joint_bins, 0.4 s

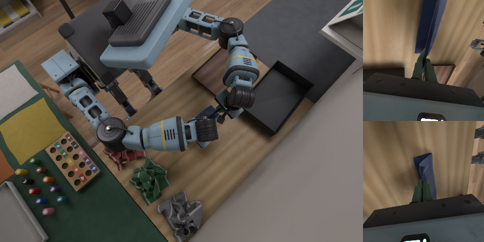R joints 135 8 -93 60 -67 104 -34, 562 -44 141, -27 0 -96, -96 3 27, 2. L joints 134 20 -90 69 110 -107 -41, 565 131 136, -27 1 -96, -96 4 27, 8. Torso joints 307. Base. Camera 701 -241 1004, -23 23 -94, 70 71 0

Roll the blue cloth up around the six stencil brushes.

113 104 121 68 120 133 91 0 114 107 124 80 118 127 99 17 128 128 128 128
